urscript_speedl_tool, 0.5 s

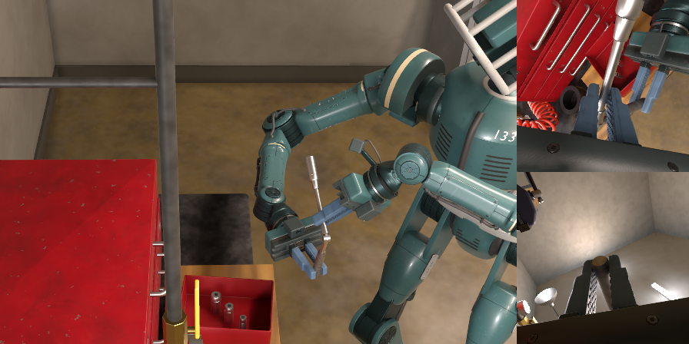R 162 1243 1173, 44 0 -90, 90 -6 44, 15. L 162 1109 1178, -71 70 3, 64 63 45, 11. Camera 1426, 2 65 76, 100 -4 0

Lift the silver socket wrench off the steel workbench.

speedl(in_tool([0.001, -0.001, 0.001, -0.02, 0.00, 0.00]), a=5) # right
rq_move(163) # right
speedl(in_tool([0.000, 0.000, 0.000, 0.00, 0.00, 0.00]), a=5) # left
rq_move(255) # left
